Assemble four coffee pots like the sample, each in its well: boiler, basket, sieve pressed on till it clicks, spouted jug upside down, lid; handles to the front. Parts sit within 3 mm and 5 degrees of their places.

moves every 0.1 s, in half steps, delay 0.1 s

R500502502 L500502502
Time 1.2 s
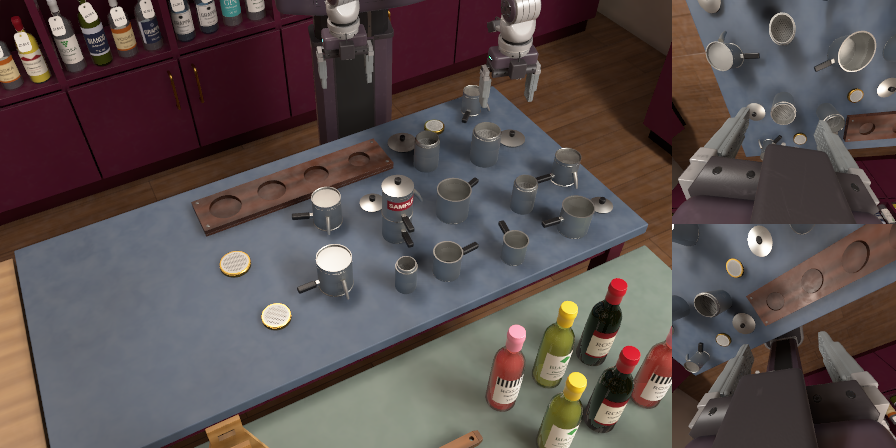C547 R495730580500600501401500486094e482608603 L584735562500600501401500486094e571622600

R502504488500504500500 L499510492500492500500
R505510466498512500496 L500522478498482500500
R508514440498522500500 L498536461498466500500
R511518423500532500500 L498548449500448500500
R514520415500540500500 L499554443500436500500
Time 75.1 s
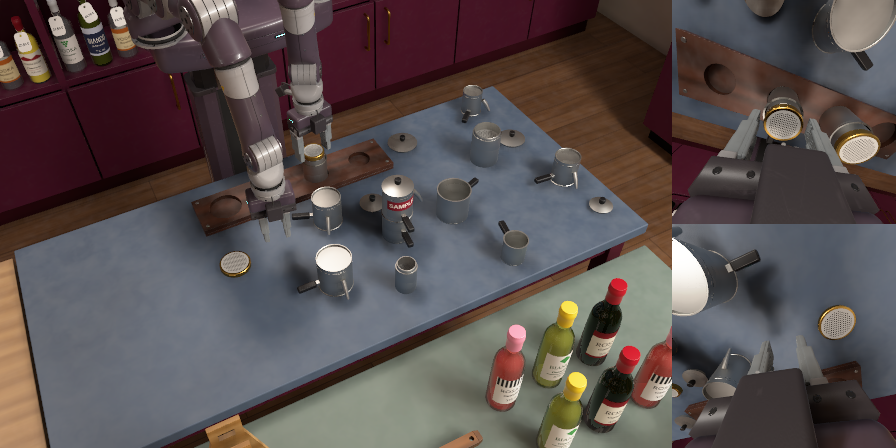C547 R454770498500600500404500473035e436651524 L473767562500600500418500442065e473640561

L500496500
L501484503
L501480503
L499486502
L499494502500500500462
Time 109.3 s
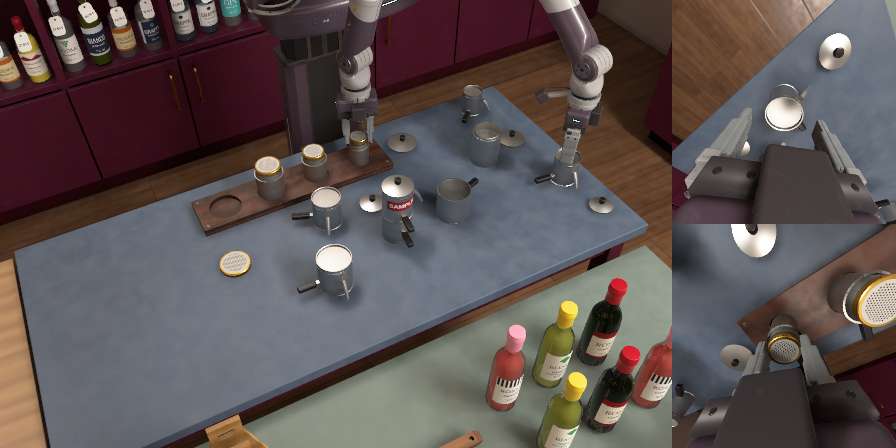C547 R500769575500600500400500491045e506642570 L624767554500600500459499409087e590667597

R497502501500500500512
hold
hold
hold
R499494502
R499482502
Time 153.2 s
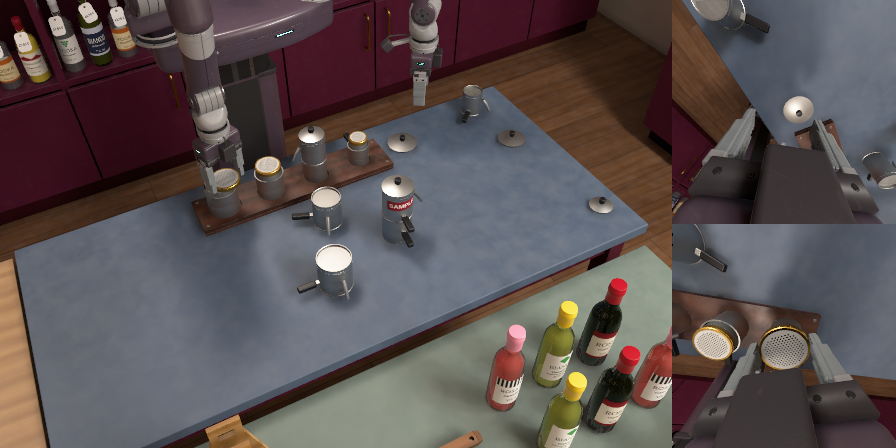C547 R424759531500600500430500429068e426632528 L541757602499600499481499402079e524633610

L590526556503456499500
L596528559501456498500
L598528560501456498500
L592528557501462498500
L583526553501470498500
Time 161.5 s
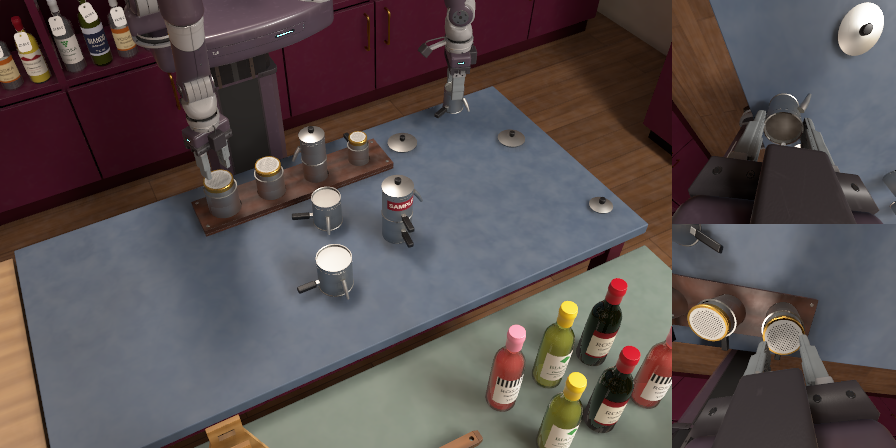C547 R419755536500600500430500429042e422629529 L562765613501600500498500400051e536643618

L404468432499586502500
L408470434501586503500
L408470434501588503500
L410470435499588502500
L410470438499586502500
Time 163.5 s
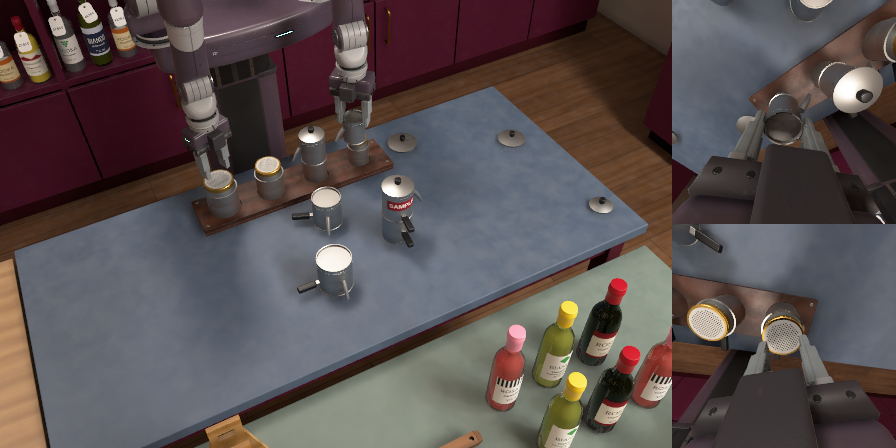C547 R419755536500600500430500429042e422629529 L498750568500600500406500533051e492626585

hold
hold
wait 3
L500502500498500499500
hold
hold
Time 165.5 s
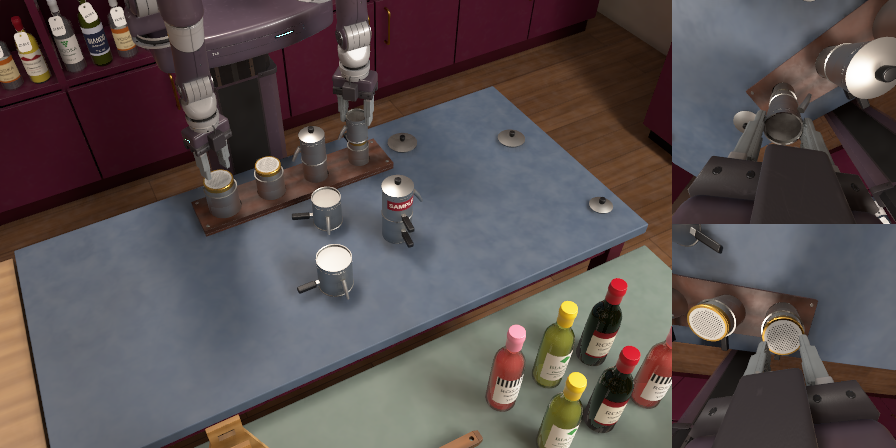C547 R419755536500600500430500429042e423629529 L500755575500600500406500534051e495629588

L500510500
R499502502e501500498 Le497504505
hold
hold
hold
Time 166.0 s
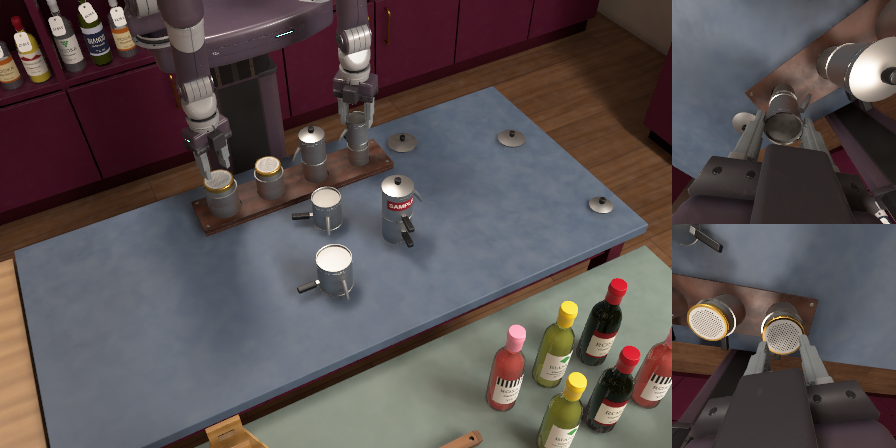C547 R419755536500600500430500429042e423629528 L500756575500600500406500534051e495631588

Re501500498 L499514502e499512502
Re502500496 L502524501e498524504
L502518501
hold
hold
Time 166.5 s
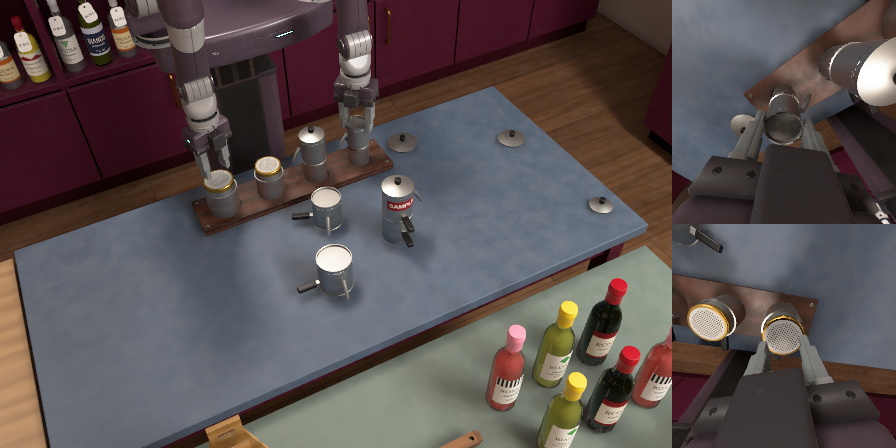C547 R419755536500600500430500429042e423629528 L500759575500600500406500534051e495634588

L498502499
hold
L500504500
L499506502
hold
R504502500500500500505 L499502502500500500520
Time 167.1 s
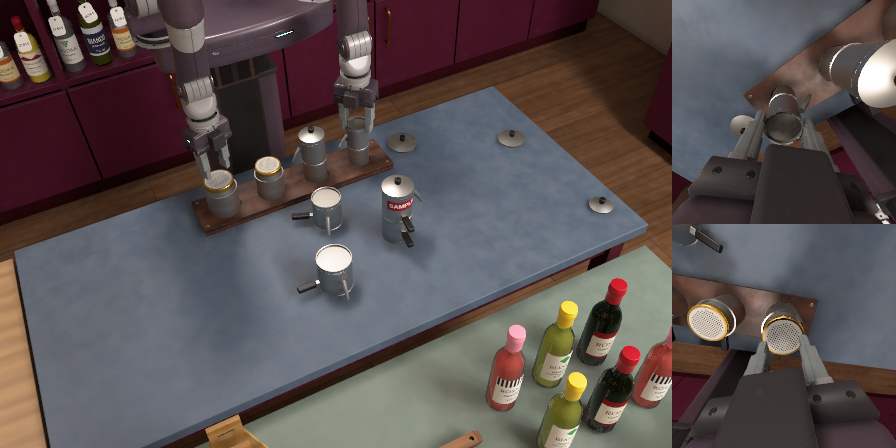C547 R419755536500600500430500429042e423629528 L500760575500600500406500534051e495635588

R523504498
R546506494500498500522
R572508489
R589510486499498497514
R582510487501498498500
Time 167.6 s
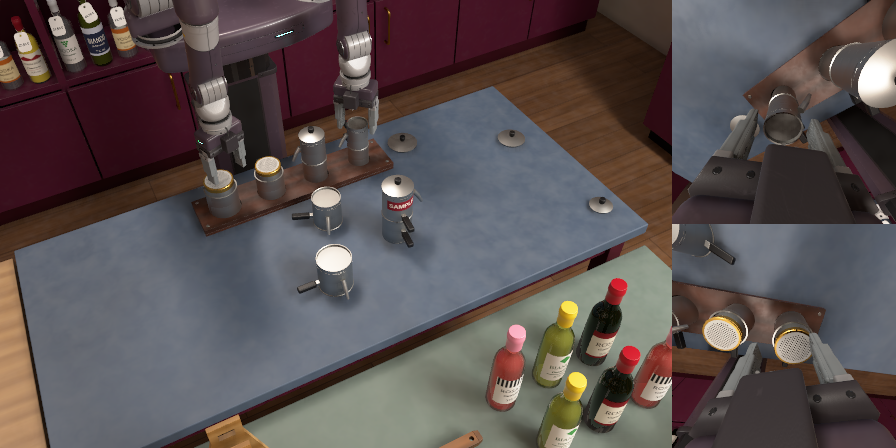C547 R428756535500600500430500428069e430630532 L500760575500600500406500534071e495635588

R568508489500496500506 L499500502
R546506492 L497486501
R536504495499498497504 L499470502
R544508493 L508458502
R561512490500498500500 L521458504500498500495
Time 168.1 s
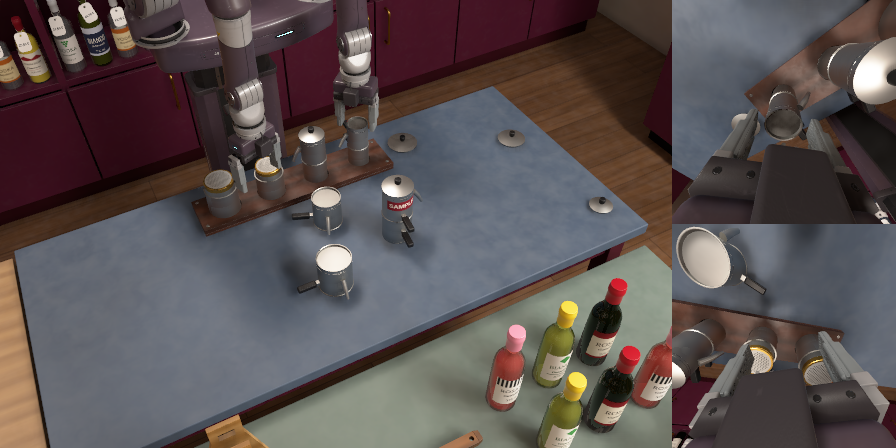C547 R444758532500600500432500427094e440632537 L500757575500600500406500534071e494632590

R588516485500496500500 L547474510500496500500
R607520482500496500500 L573492514500494500486
R609524483500496500500 L598506518500492500500
R599522485499496497500 L613514520501490498492
R575518488 L620524524501488498500
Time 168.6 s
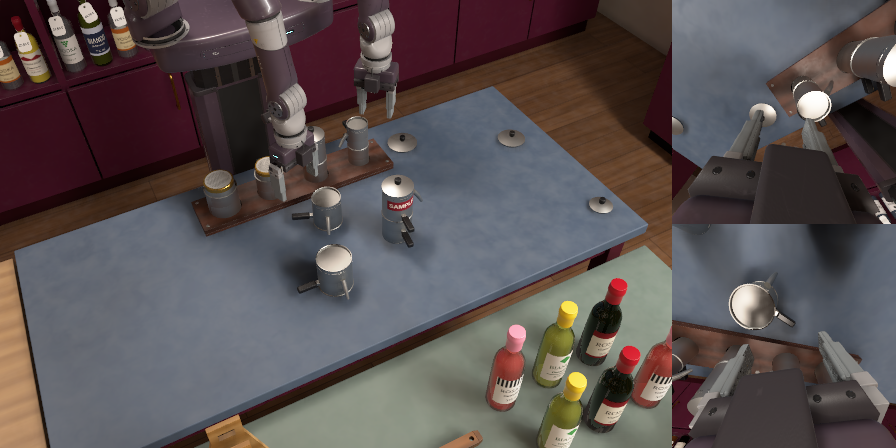C547 R467762528499600500434499425094e450640542 L515751577499600499405499530057e502628595

R550514494 L620532524501488498495
R526508497 L619538526502486496500
L617540525502486496500
L618542523501486498500
R497500501500500500500 L618542523501486498500
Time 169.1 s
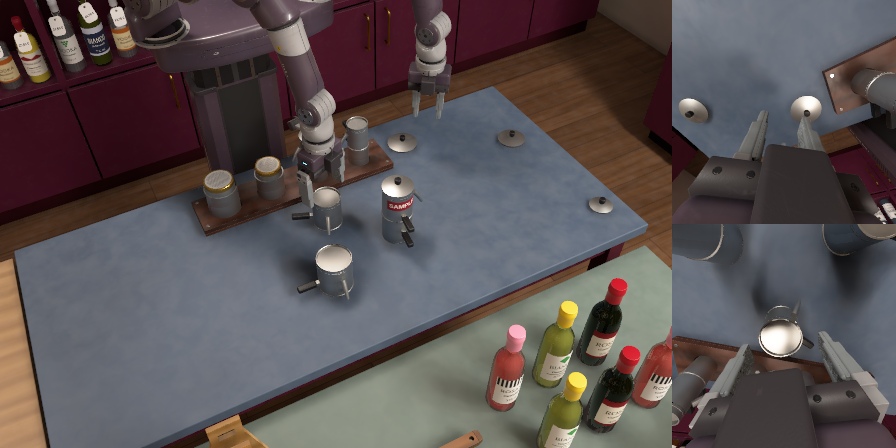C547 R480765526500600500435500424094e454646544 L546759582499600500402499519044e522639599

L618542523502486496500
L616542522500486496500
L615542524500488496500
L615542524499488497500
L608538520501490498500
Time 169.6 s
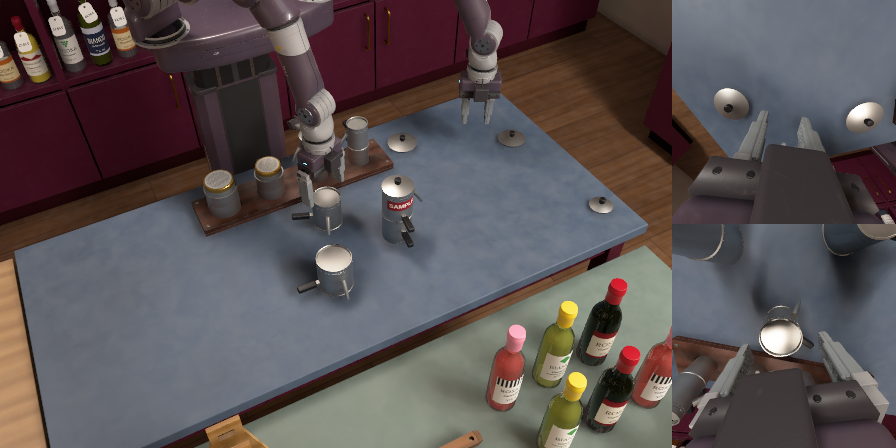C547 R479765526500600500435500424094e454645544 L577770588499600500400499507044e539656604

L596534519502492496500
L575528515500494496500
L553520511499496497500
L527512504
hold
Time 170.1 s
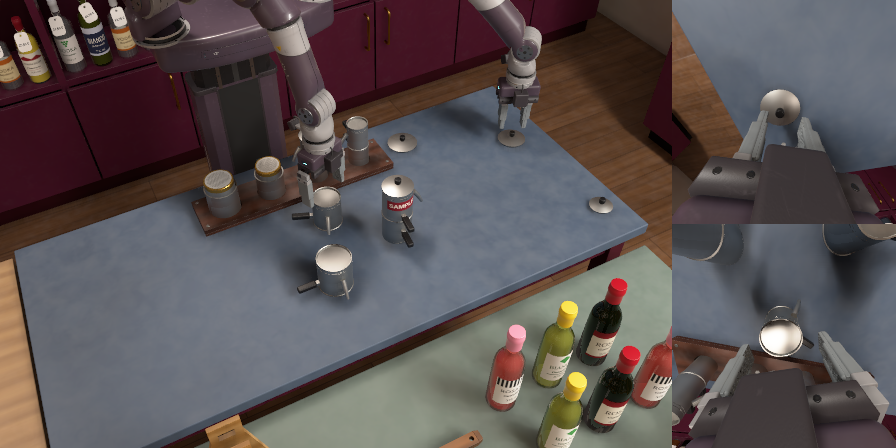C547 R480765526500600500435500424094e454645544 L599777591499600500400499500044e549676607

hold
hold
hold
hold
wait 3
R504522502
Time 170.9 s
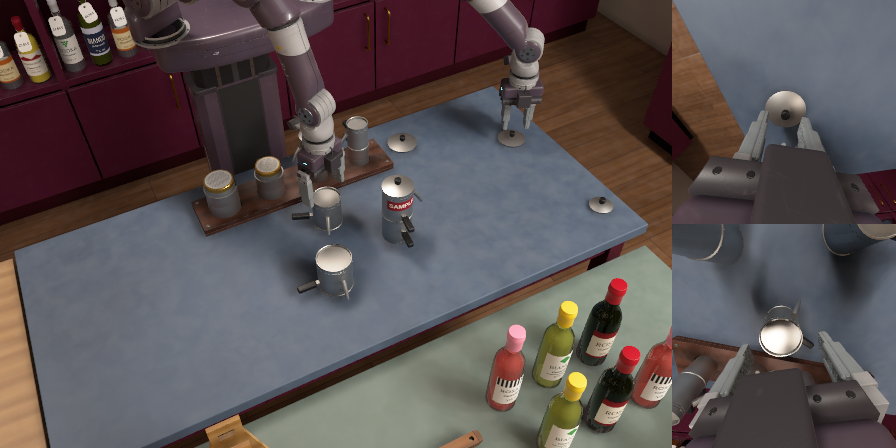C547 R479765526500600500435500424094e454645544 L601778592500600500400500500044e549678607

R510542503500502500500
R507550504 L497500501
R501542503500502500460
R497524501501502498460
R497508501499500497460
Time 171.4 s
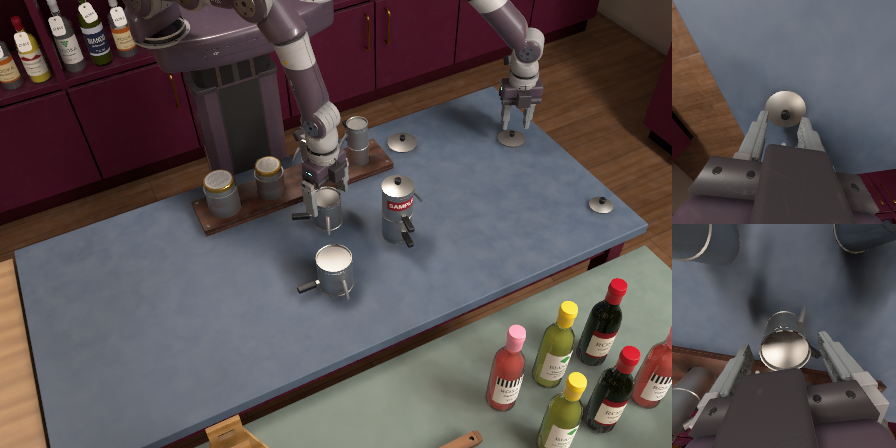C547 R481774526499600500434500425089e457654543 L601778592500600500400500500044e549677607

R497502501498500499490
R497500501500500500490
R496488500500500500490 L498500499
R495468502500502500500
R486442506500508500500
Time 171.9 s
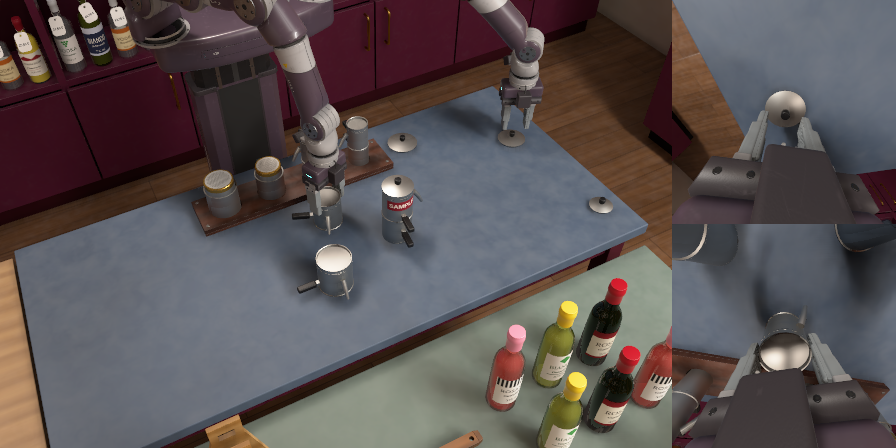C547 R481775526500600500434500425067e456654543 L601778592500600500400500500044e549677607

R471422513500518500500
R458406517500530500500
R449398522502540501500
R445408522502546501500
R447428521502548501500
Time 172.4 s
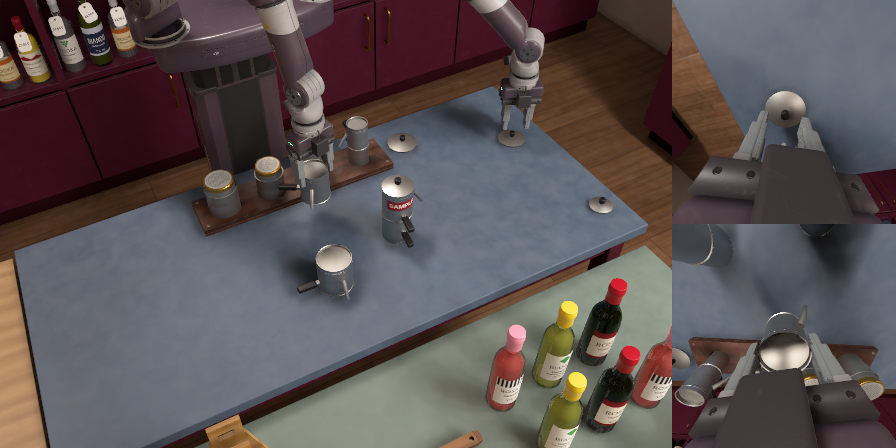C547 R473753529501600499420500440067e449632546 L601778591499600500400499500044e549677607

R458456517502540501500
R469480513502532501500
R470496512500530500500
R466502514500534500500
R455504518500544500500
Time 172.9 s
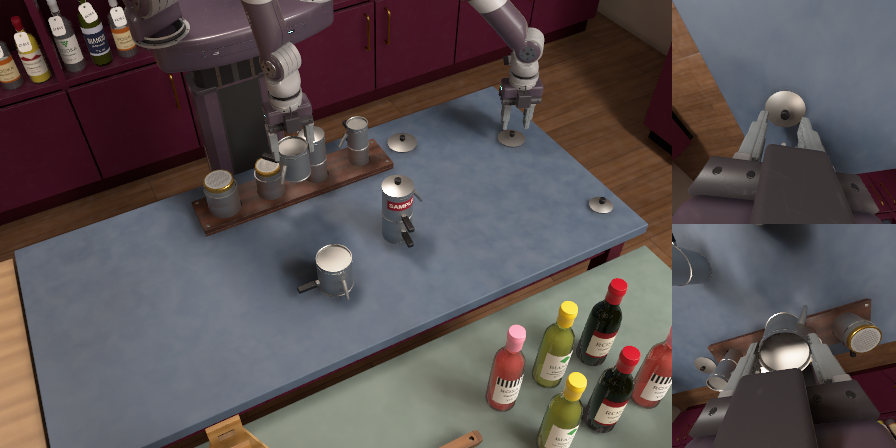C547 R463742534500600500404500471067e442621550 L601778591500600500400500500044e549677607

R450504520500550500500
R454504520502544501500
R463504515502536501500
R462506514500534500500
R458508517500534500500
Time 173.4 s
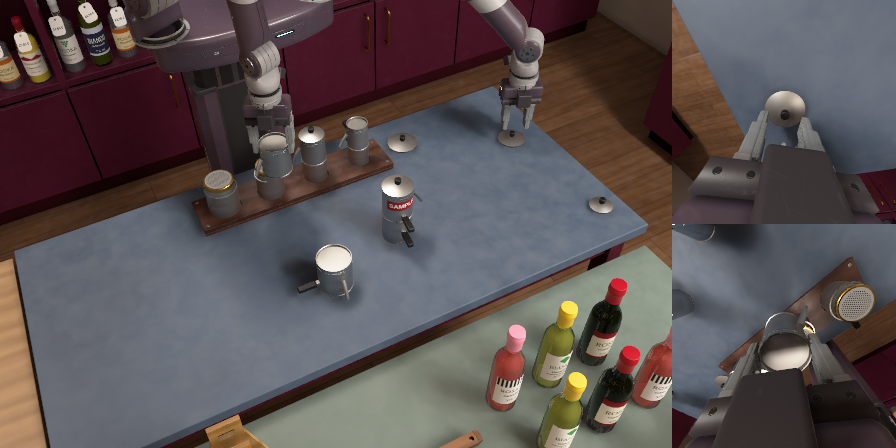C547 R453743538500600500401500510067e439618549 L601778592500600500400500500044e549677607

R457510519500530500500
R462512514499524502500
R476508508499514502500
hold
hold
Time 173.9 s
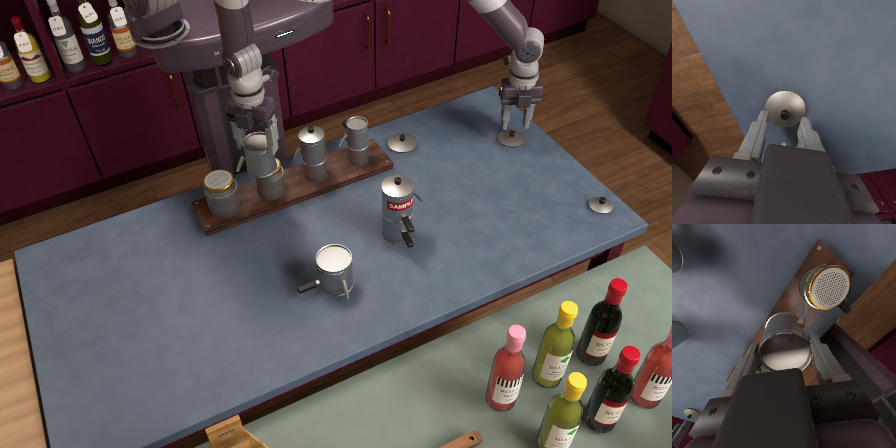C547 R444745542500600500406500534067e437619548 L601778592500600500400500500044e549677607

hold
R497502501
hold
R497502501500500500500
hold
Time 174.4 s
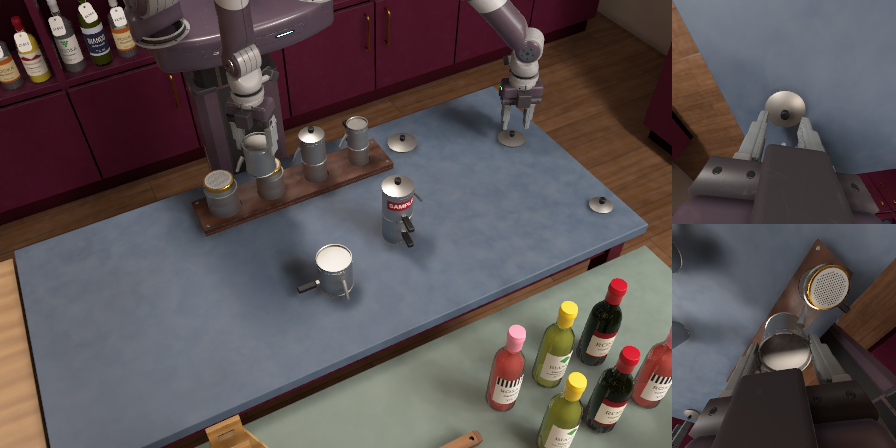C547 R443745542500600500406500534067e437619547 L601778591500600500400500500044e549677607

hold
R499500502
Re493500505
hold
hold
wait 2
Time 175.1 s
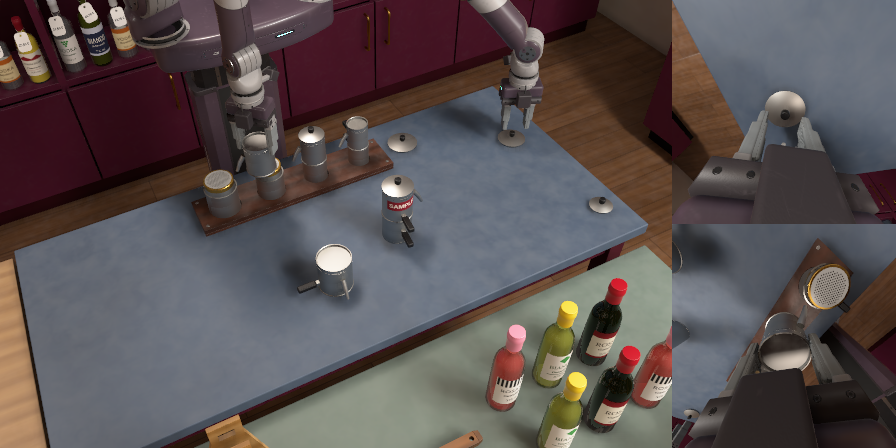C547 R444745542500600500406500534067e437619548 L601778591500600500400500500044e549677607

hold
Re493500505
Re493502505
Re493502505
Re493502505
Re493502505
Re493502505
Re493502505
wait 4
R504506515
R507510530
R509512536
R508510529
R504510515501500498500
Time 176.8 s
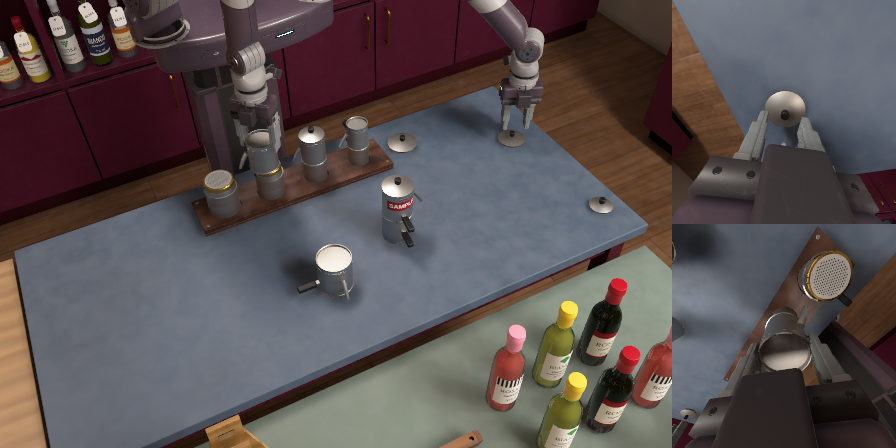C547 R445747547500600500406500534067e440620551 L601778592500600500400500500044e549677607

R500512504
R500514500
R497516501
R497514501
R497510501
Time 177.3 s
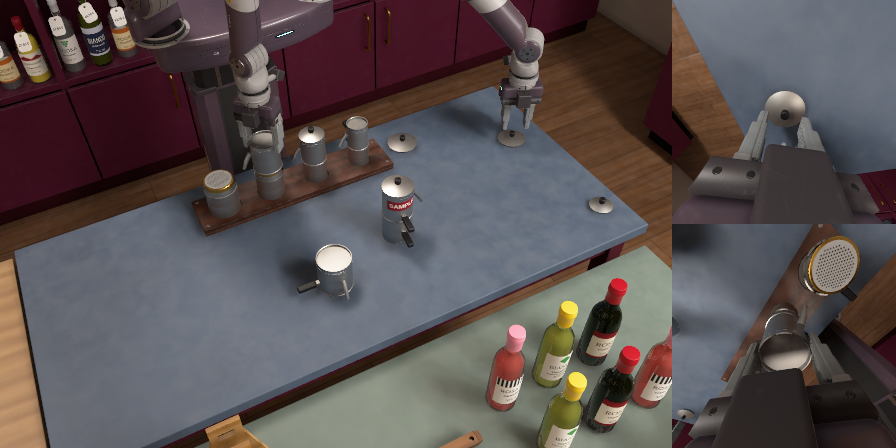C547 R446750549500600500406500534067e442623551 L601778591500600500400500500044e549677607

hold
Re469502527
hold
hold
R498514499
R498524499
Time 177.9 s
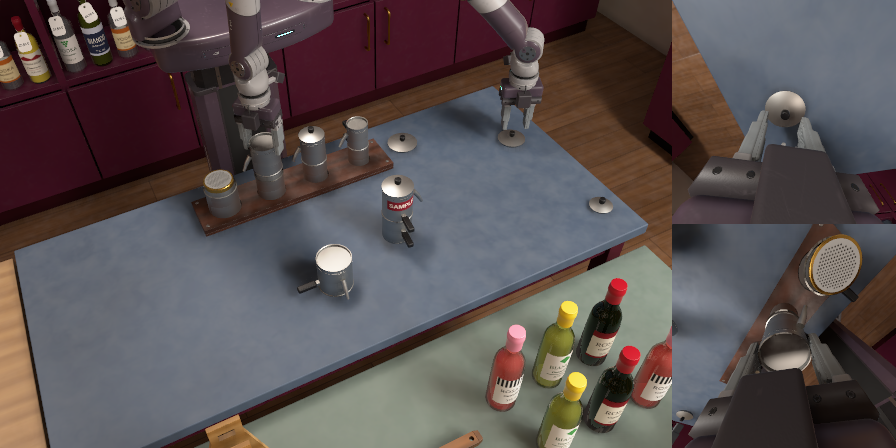C547 R446751549500600500406500534067e443625551 L601778592500600500400500500044e549677607

R497520501
hold
hold
hold
hold
hold
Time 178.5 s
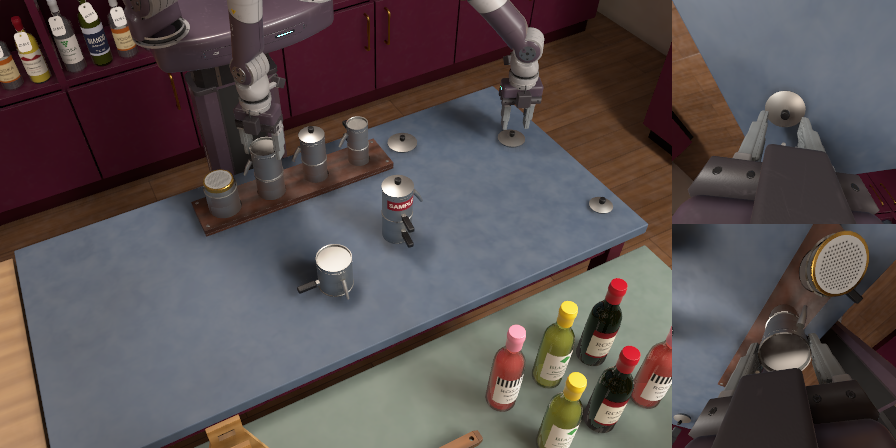C547 R446755549500600500406500534067e445628549 L601778592500600500400500500044e549677607

R499504502
hold
R497504501500500500520 L497502501
L496516500
L493532501
L493538501
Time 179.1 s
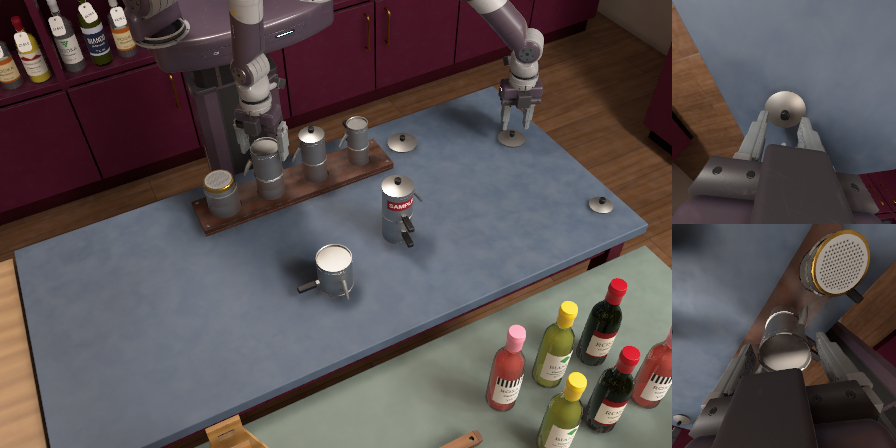C547 R446755549500600500406500534087e445628549 L601779591500600500400500500044e549678607

L496532500
L498518499
hold
L499500502
hold
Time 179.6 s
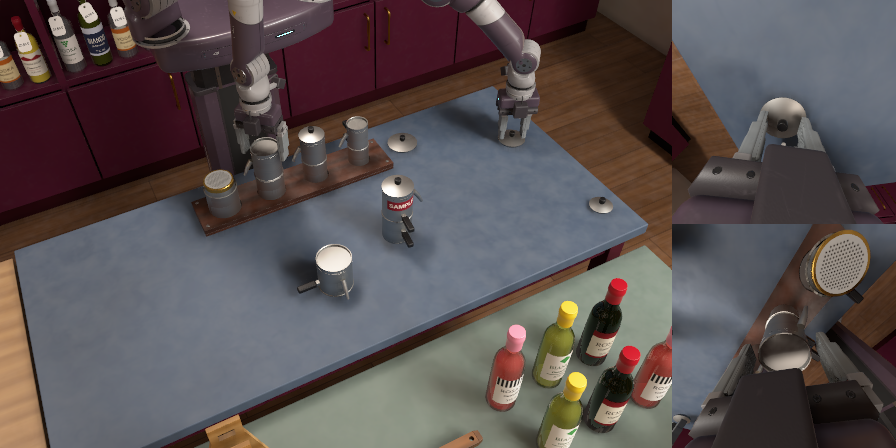C547 R446755549500600500406500534087e445628549 L600785591499600500400499500044e549684607

hold
hold
L498500499501500498460
L498500499501500498460
L497500501500500500470
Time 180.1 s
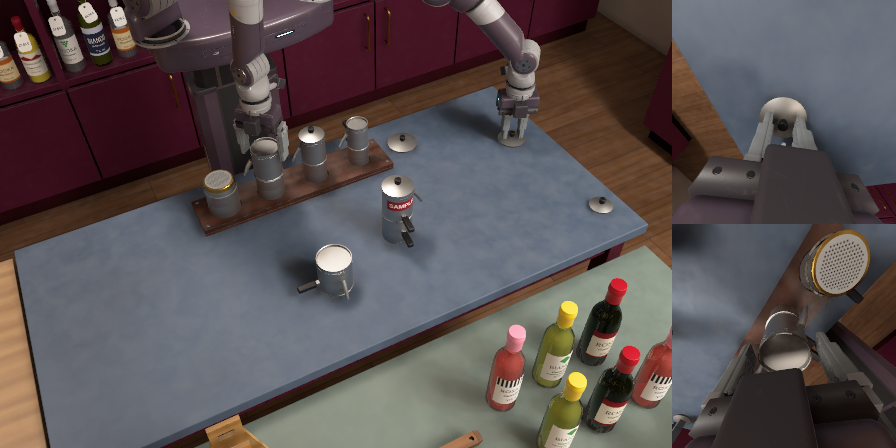C547 R446755549500600500406500534087e445628549 L600785592500600500400500500030e549684607

hold
R497492501
R497476501
R495462497
R490454493
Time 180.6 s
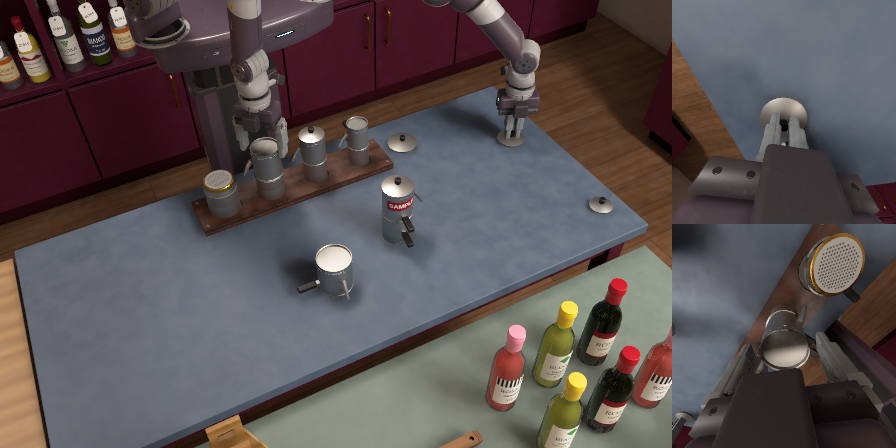C547 R446751549500600500406500534087e444626550 L600785592500600500400500500013e549684607

R484460488 L497492501
R478480485 L496476500
R470496479 L483462494
R456506467 L459456484
R439514452 L431456477500498500500
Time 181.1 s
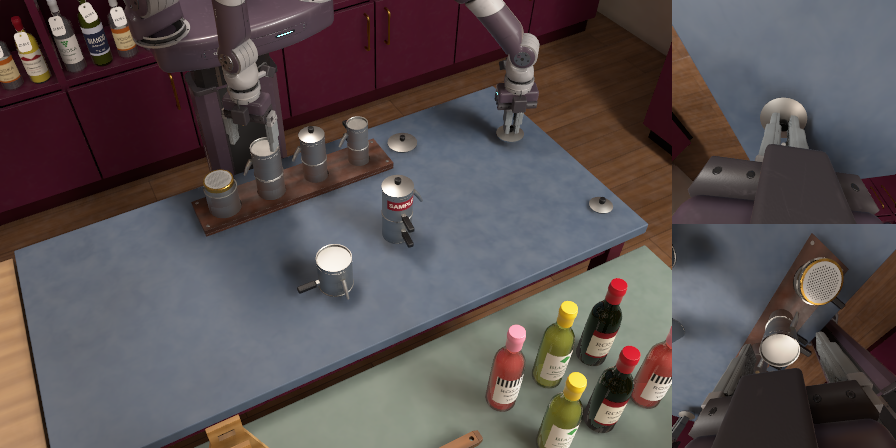C547 R442745545500600500406500534087e436618549 L599781591500600500400500500013e548678607

R421524438 L406456469
R412538430 L389456463
R409550426 L383456462
R408558425 L383456462501498503500
R409560426 L383456462
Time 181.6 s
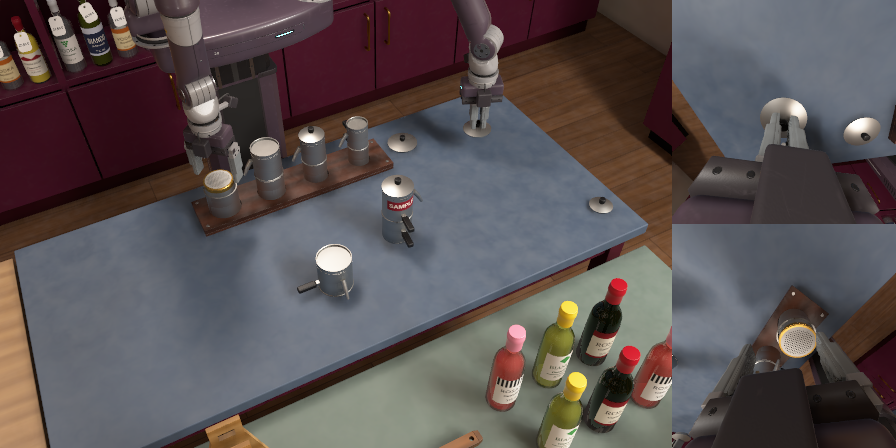C547 R422752530501600501406500534087e420626531 L575769583501600500400501499013e538655601

R413560432 L383456462498498504500
R418556435 L383456462498498504500
R432546444 L385456463
R450534457 L385456461501498503500
R470522471 L383458462
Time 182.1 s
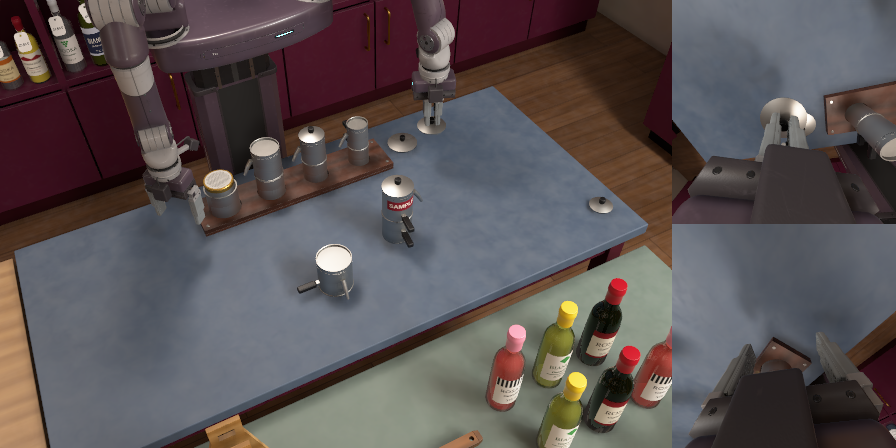C547 R400767513501600501406500534087e399640517 L545757573501600500400501497013e520638594

R487510487 L385458463499496502500
L383460462e419460493
L383462462498498504500
L381466461500498504500
L382468459
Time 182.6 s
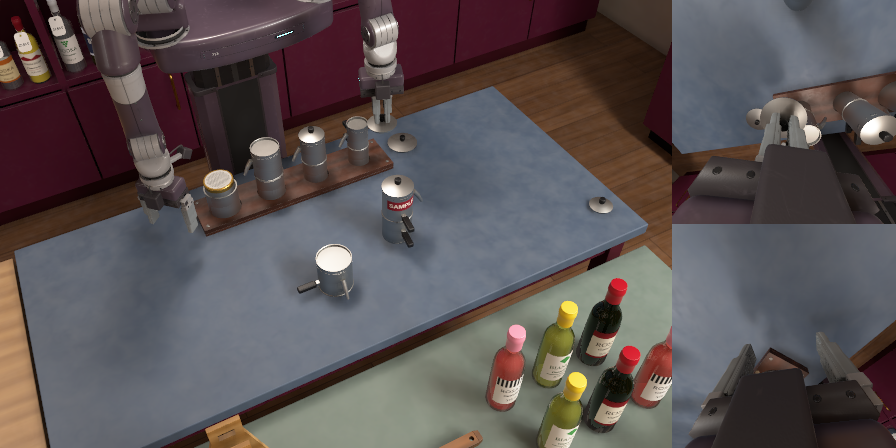C547 R396770509501600500406500534087e395643516 L511745563502600500400502494013e499626590

L381472461
L383476462498498504500
L398482467
L419490475
L441496480501498503500
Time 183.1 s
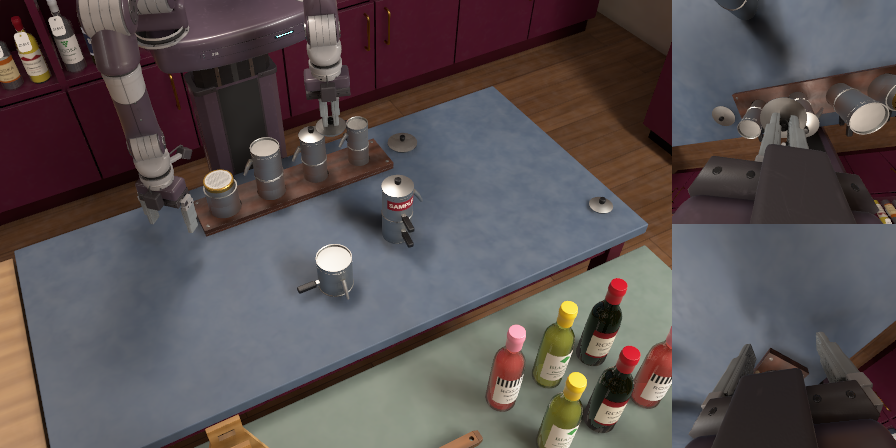C547 R396770509501600500406500534087e395643516 L485739554501600500400501493013e481621589

L458498486
L458502486
L445502481
L433504478
L428506478499498502500
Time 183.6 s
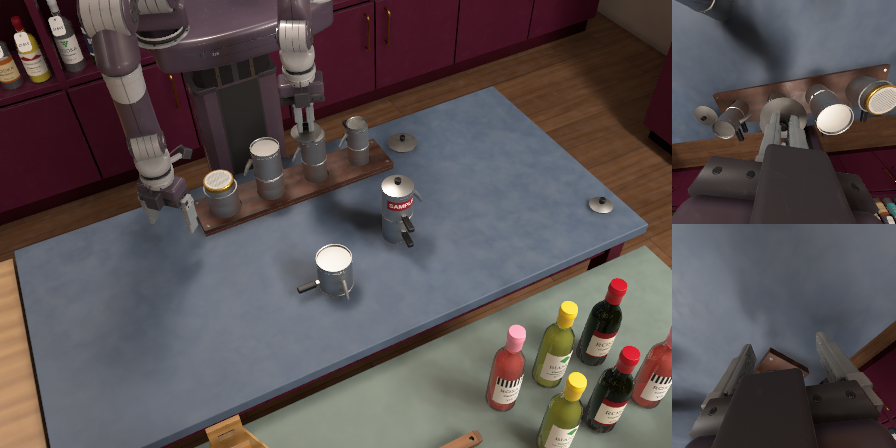C547 R396770509501600500406500534087e395643516 L469738549501600501400501492013e474622586

L438508480
L453506486
L460506487
L452508485
L448510483
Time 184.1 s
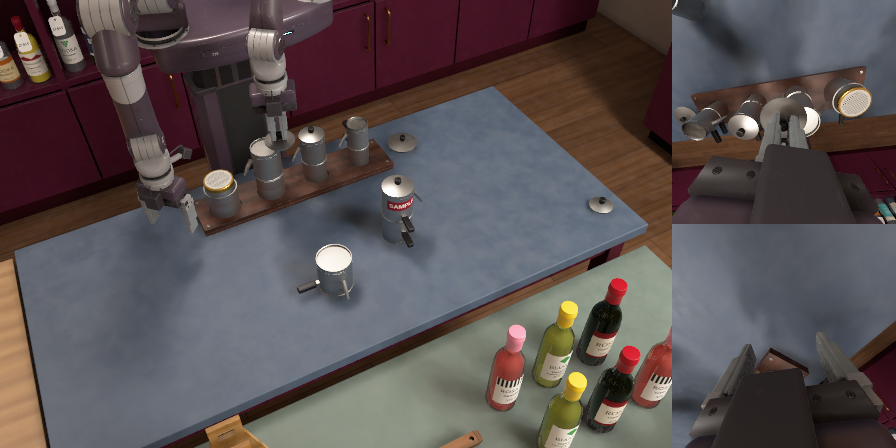C547 R396770509501600500406500534087e395643516 L455740544500600500400500491013e466625582

L453512486
L467512490
hold
L497502501
hold
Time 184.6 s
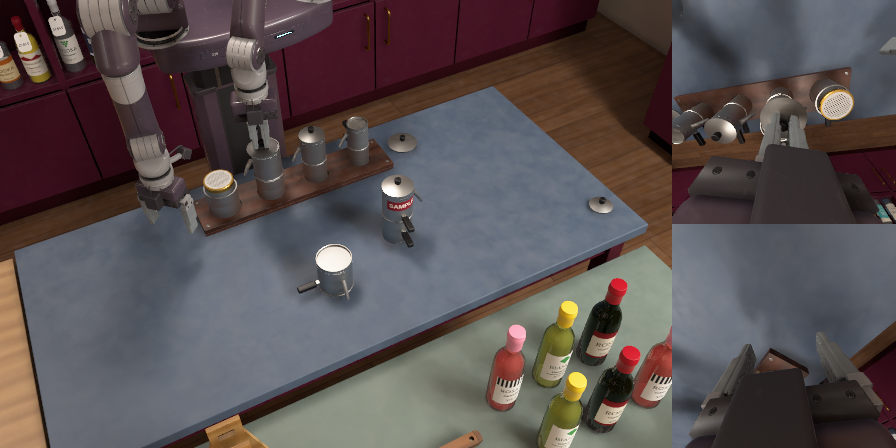C547 R396770509501600500406501534087e395643516 L446742541500600500400500491013e460629580

hold
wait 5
R502500501 L503502504
R504500502
hold
hold
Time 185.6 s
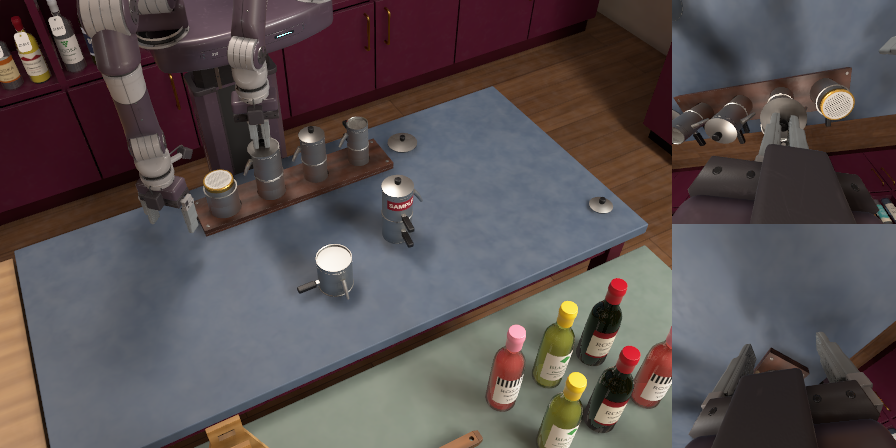C547 R396770509501600500406501534087e396643516 L447742542500600500400500491013e461628580

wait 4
L500504518
L498510535
L500512540
L499512533
L499512520
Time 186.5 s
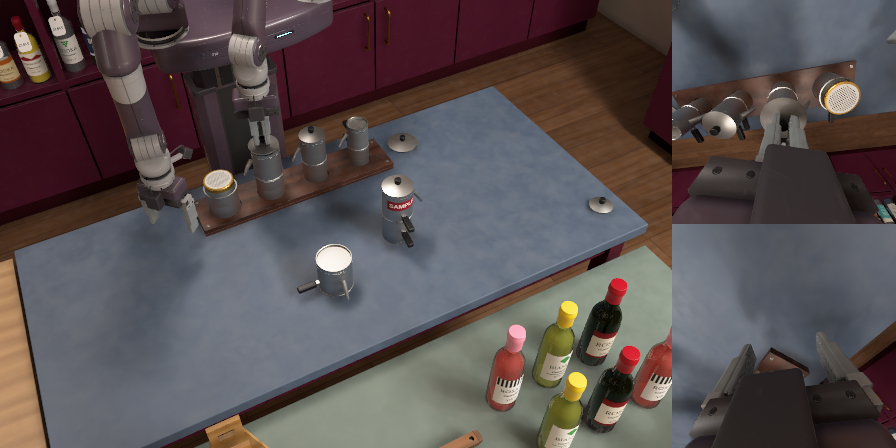C547 R396770509501600500406501534087e396643516 L446743546500600500400500491013e460628582

L500514509
L501516503
L500516500
L499512502
L501508503
